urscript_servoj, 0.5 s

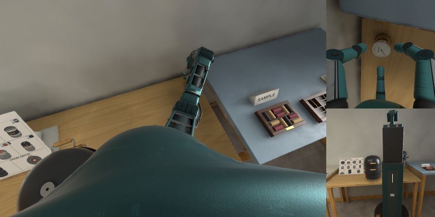R joints 30 39 65 16 -62 158, 610 -267 103, 10 -1 -100, -98 18 -10, 64, tips 0 -40 152, 35 20 152, -34 20 152. Torso joints 642. Base. Camera 92 -11 776, 44 -8 -89, -17 -99 0
servoj([0.5235, 0.6852, 1.1378, 0.2863, -1.0753, 2.7636])
rq_move(145)
set_thumb([0.000, -0.040, 0.152])
set_index([0.035, 0.020, 0.152])
set_middle([-0.034, 0.020, 0.152])
set_torso([0.642])
set_base([0.000, 0.000, 0.0000])

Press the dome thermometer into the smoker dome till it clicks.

servoj([0.5256, 0.6674, 1.0298, 0.3183, -0.9451, 2.7135])
set_middle([-0.035, 0.020, 0.152])
set_base([0.000, 0.000, 0.0001])
